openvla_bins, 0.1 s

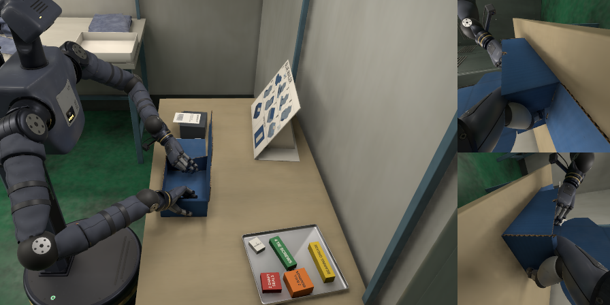R -137 201 1292, 61 60 51, -1 -64 77, 9, tips 14 35 123, 21 58 124, 5 58 124, -12 58 121, -27 59 109. L -144 56 1462, 78 46 43, -6 -63 77, 7, tips 27 -43 123, 21 -55 121, 4 -74 125, -12 -87 122, -28 -89 109. Base. Camera 1780, 4 -78 -63

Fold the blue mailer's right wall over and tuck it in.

128 129 129 129 128 127 1 128 128 129 128 128 128 128 128 128 128 128 128 128 128 128 128 128 128 128 128 128 0 128 128 128 128 128 128 128 128 128 128 128 128 128 128 128 128 128 128
